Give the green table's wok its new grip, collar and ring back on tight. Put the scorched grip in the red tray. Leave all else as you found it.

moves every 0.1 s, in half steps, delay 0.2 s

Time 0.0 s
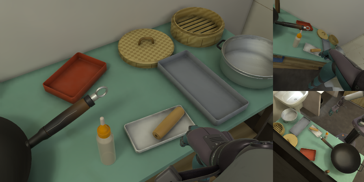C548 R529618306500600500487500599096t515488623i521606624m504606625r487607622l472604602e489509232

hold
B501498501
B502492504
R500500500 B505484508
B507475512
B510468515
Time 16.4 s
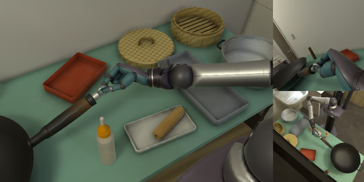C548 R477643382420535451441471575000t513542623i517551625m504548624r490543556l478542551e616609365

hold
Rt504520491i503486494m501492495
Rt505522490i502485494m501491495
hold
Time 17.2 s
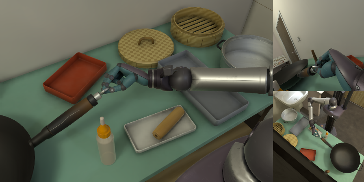C548 R477643382420534451441460570000t513539623i524545624m504545622r490543556l478542551e616616363

Rt504517493m500495497
Rt504514495i499493497m499496498
Rt504511497i500495498m500497499
Rt504512496
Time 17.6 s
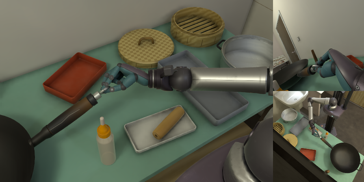C548 R478644382420534451440461570000t514541623i522548625m506547623r490543556l478542551e616616363

R499494497t504515494i498495498m500497498
R499492496t504514495i498496498m499497498
hold
hold
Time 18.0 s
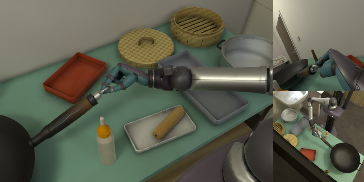C548 R477643382420534451440461570000t514540624i523547625m506547624r490543556l478542551e616615363

R501496498t505514495
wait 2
Rt503507498i499498499m500499499
Rt499500500i500501500m500499500
R501498496499500497500t500498500i500502501m500502500
R501498496497502497500t501497500i501505501m500505500
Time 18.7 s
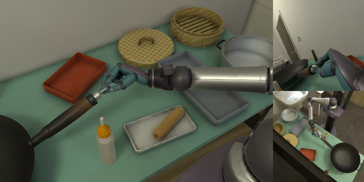C548 R477643382420534451440461570000t514538624i523547624m505547624r490543556l478542551e616615363

R502500494495502496500t502491499i501516501m500513500r500499502l500499501
R503500497491504495500t502477499i501530500m500525501r500497503l501497503
R503502497486506491500t501472500i500532499m500529502r500498506l500498505
R501500498479510487500t500483500r500499504
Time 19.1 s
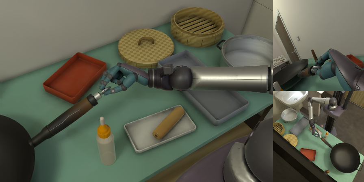C548 R477643382420534451440463571009t514532624i523555626m505556624r490542557l478541551e616614363

R501500498467514478500t500494501i500509500l500500502
R501498498451520470500t500501500m501503500r500500502l500501503
R501500498432528458500
R499500496416536448500r500500502l501500502
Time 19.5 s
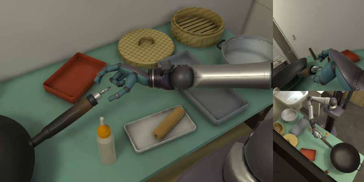C548 R478643382420534450443481580056t515510624i523583625m506582625r490540562l478539556e616607365

R499500496413538445500m500501500r500500502l501500501
R500500494417536446500r500500502
R501502496422534450500r500500502l500500501
R501500498424534451500e296232483
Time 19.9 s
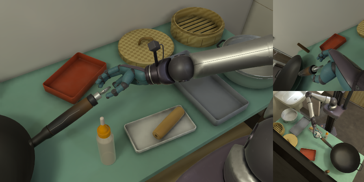C548 R478643382420533450457527586056t515512624i524583625m506582625r490540564l479540559e612587370

R499496502426534451500l500499501e265252451
R499490504426534451500e255296426
R501488504422536450500e264348412
R501486504415538445500e286402416
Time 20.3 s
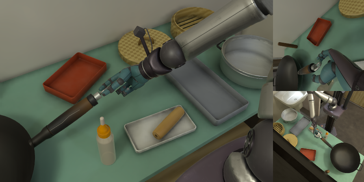C548 R477645381420533449488573567056t515512624i524583625m506583625r490540566l478539560e575540368

R503488503406542440500e319452436
R503492503396544433500e351494466
R506496500399542431500
R507500498423530446500
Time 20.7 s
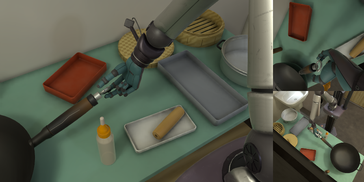C548 R477643382419532451523594524056t515512624i524583625m506583625r490540566l478539560e545528357

hold
hold
hold
hold
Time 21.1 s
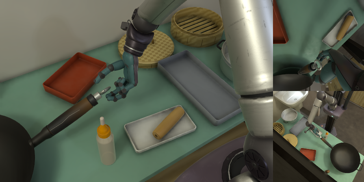C548 R477643382420534451544589490056t515512624i524583625m506583625r490540566l478539560e536531358

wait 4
R503500499
R502502501500502500500
hold
hold
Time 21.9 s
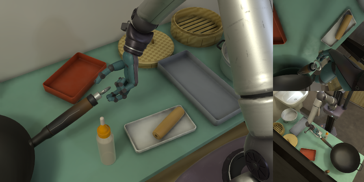C548 R478643382420534450545588488056t515512624i524583625m506583625r490540566l478539560e536532358

hold
R503500499496500499500t500501500i500499500m500499500
R504500499479508488500t500505500i500495500m500495500
R504500499460518476500
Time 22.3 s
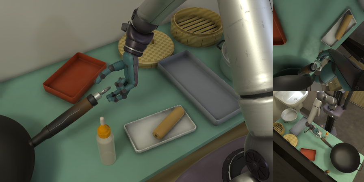C548 R477643382420534451545588487056t515512624i524583625m506583625r490540566l478539560e536532359

R504498499444524466500t500505500i500495500m500495500
R506498500437526461500t500504500i500495500m500495500
R514500503441524463500t500504500i500495500m500495500
R520500503450522468500t500503500i500495500m500495500
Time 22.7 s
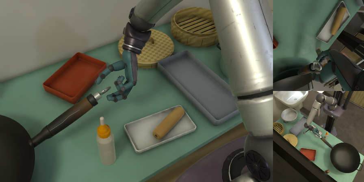C548 R478643382420534451555574461044t515517624i524576626m506576625r490540566l478539560e532538362

R518500502465514478500t500503500i500495500m500495500
R513500500479510488500t500503500i500495500m500495500
R506498500489504494500t500504500i500494500m500495500
Rt500504500i500494500m500495500
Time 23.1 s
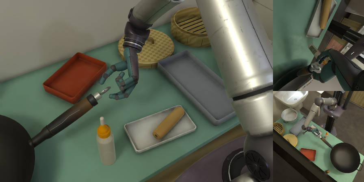C548 R480644383420535451560556442035t515521624i524571626m506570625r490540566l478539560e530543366

Rt500504500i500494500m500495500
Rt500504500i500494500m500495500
Rt500504500i500494500m500495500
Rt500504500i500494500m500495500
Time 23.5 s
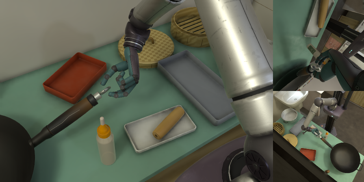C548 R480644383420534451560553440023t515525624i524563626m506564625r490540566l478539560e530545367

Rt500504500i500494500m500495500
Rt500504500i500494500m500495500
Rt500504500i500494500m500494500
Rt500505500i500495499m500494499
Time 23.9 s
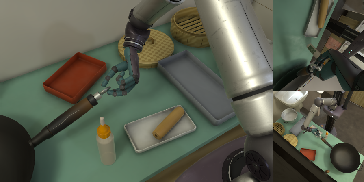C548 R480644383420534451560553440012t515530624i524556626m506558626r490540566l478539560e530545367

Rt500505500i500498499m500495500
Rt500505500m500499500
Rt500505500m500501500
R501498498501500503500t500504499i499497499m500496498
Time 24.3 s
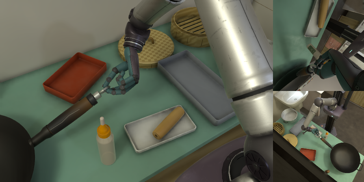C548 R480644383420534451560553440002t516536625i524552625m506553626r490540566l478539560e530545367

R501500498512494508500t501511496i498493498m499492496r500500498l501501498
R501500498528488518500t502518492i497489496m499488494r500500497
R501498498552478533500t502519492l501500497
R502498501574470544500t501519493i497490496m499489495r500500497l500500497
R504498501589462554500t500518493i497489495m498491495r500500497
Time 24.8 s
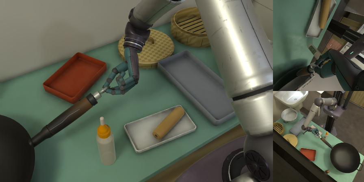C548 R480644383420534451559558444000t516538624i523550625m506551625r490540564l479540558e531544366

R504498501596460558500t500517493r500500497l500500498
R502496501600458560500r500500497l501501498
R502494501600458560500
R502494501601458558500r500501497l500501498
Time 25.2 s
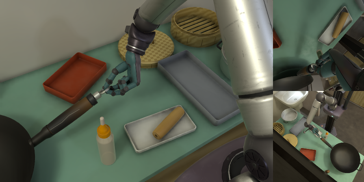C548 R480644383420533451546588485000t516540623i522551625m505550625r490540561l479540555e536533360

R504496499597460557500
R504498499592462553500t499516494l500500498e684552557
R504498499586464551500
R502494501582466549500t499515494r499501499l500501499
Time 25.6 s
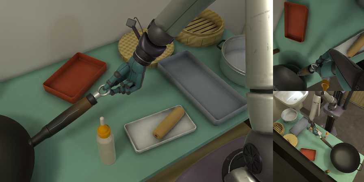C548 R479644383420533450512591541000t516540623i522551625m504550624r491541558l479541553e552529359

R501492503580468551500
R501488504578470550500t499517493i498491496m501494497r499501499l500501499
R502486507581470553500r500502499
R501488509587468555500
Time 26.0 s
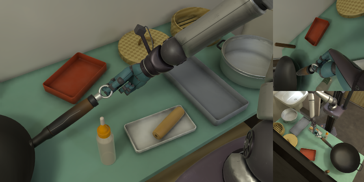C548 R479645382421535449476559577000t515540623i522549625m504547623r490542556l478542551e595558372

R501490509591464561500m500494497
R500490506597462563500t503516493m500493496e567732447
R502492501590464558500e533686452
R501496498574470549500e510640463
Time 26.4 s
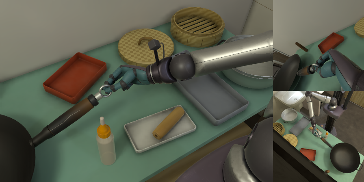C548 R479644383421535450450509586000t514541623i522549625m506548624r490543556l478542551e616596367

R501496496552480535500i499490496
R503498497529488521500t502517493
hold
hold
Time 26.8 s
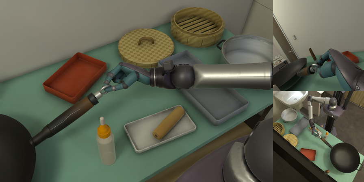C548 R479644383420535451441467573000t516541623i523549625m507547623r490543556l478542551e617612363

Rm498493497
Rt502518493
hold
hold
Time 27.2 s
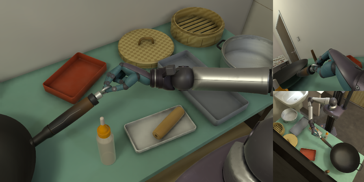C548 R479644383420534451441460570000t516541623i524548625m506547624r490543556l478542551e617616362

R501498498
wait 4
Rt502510496i498496498m500497498
R501496498t500501500i500500501m500499500
R501496498497500497500t500498500i500502500m500502500
Rt500496500i501504500m500504500
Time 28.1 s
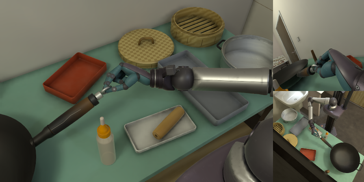C548 R479644383420534451441460570000t515539623i523548624m505546624r490543556l478542551e617616362

R503498497493502496500t500490500i501514500m499516501r500499502l500499501
R504500495491504495500t500475500i501526500m500526501r500496504l501497503
R503500497486506491500t500474500i500530500m501528501r500499505l501498505
R501500496479510487500t500484500i499521500m501520500r500499503
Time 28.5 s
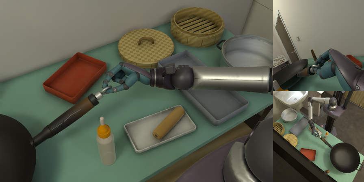C548 R479643383420534451440462571003t515534624i524553625m505552624r490543556l478542551e617615362

R501500498467514478500i499509500m501511500r500501505l500500502
R499500496451520470500m501504500l500500503
R501500498432528458500
R501500496416536448500r500500502l500500503
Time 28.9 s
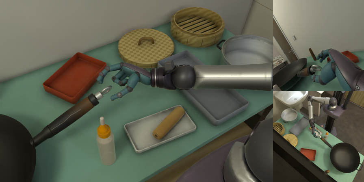C548 R479643383420534451442477578056t515511624i524582625m505582625r490541562l479539556e617607364

R501500496411538444500
R501500496413538445500r500499501
R501500498419536447500r500499501
R500498500420536449500e292238484
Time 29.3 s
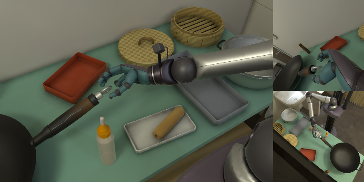C548 R479644383420533450454521586056t515511624i524582625m506582625r490541565l478539559e613586369

R499494502422536450500e263264452
R499492504422536450500
R501488504417538446500e262360416
R501486504412540442500e291414424
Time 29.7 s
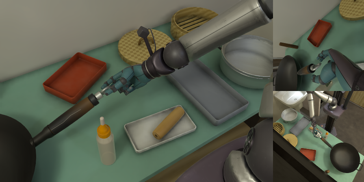C548 R479645382420533449486571569056t515511624i524582625m506582625r490540566l478539559e575539367

R501488503403542437500
R504492501394544432500
R506498500404540435500
R507502498433528454500
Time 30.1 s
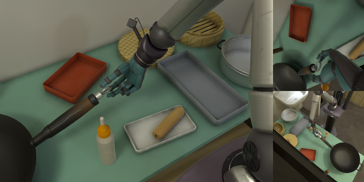C548 R479643383419532451521594527056t515511624i524582625m506582625r490540566l478539559e546529358

R508502496465514473500
hold
hold
hold
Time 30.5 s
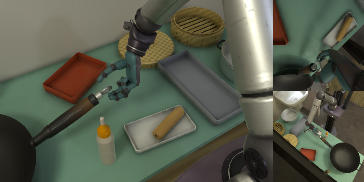C548 R479643383420534451544589490056t515511624i524582625m506582625r490540566l478539559e538532359

hold
hold
R503500499472512484500t500505500i500495500m500496500
R503500499444524466500m500495500
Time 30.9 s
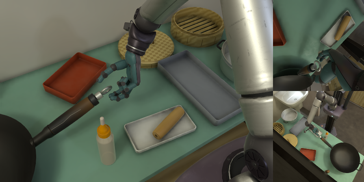C548 R479643383420534451546588488056t515511624i524582625m506582625r490540566l478539559e537532359

R504500501419534451500t500505500i500495500
R506500502413536447500t500504500i500495500m500495500
R513500500423532452500t500504500m500496500
R517500500440524465500t500504500i500496500m500496500
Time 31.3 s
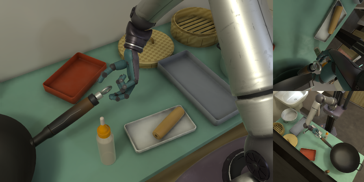C548 R479643383420534451556572458046t515516624i524577625m506577625r490540566l478539559e534537362

R515500499462516476500t500504500i500496500m500496500
R511498499477510488500t500503500i500496500m500496500
R504498499t500504500i500496500m500496500
Ri500496500m500496500
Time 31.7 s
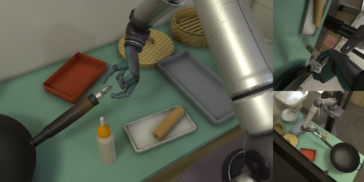C548 R481644383420535451560543432036t515521624i524572625m506572625r490540566l478539559e531547369

Rt500504500i500496500m500496500
Rt500504500i500496500m500496500
Rt500504500i500496500m500496500
Rt500504500i500496500m500496500
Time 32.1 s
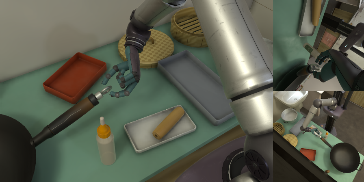C548 R481644383420534451559539430026t515525624i524566625m506566625r490540566l478539559e531549370

Rt500504500i500496500m500496500
Rt500504500i500496500m500496500
Rt500504500i500496500m500496500
Rt500504500i500496500m500496500
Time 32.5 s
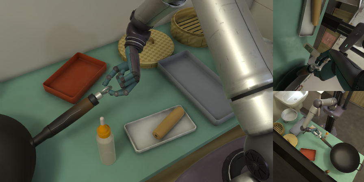C548 R481644383420534451559539430017t515529624i524562625m506562625r490540566l478539559e531549370

Rt500504500i500496500m500495500
Rt500504500i500495500m500495500
Rt500504500i500495500m500495500
R503500499502500501500t500504500i500495500m500495500
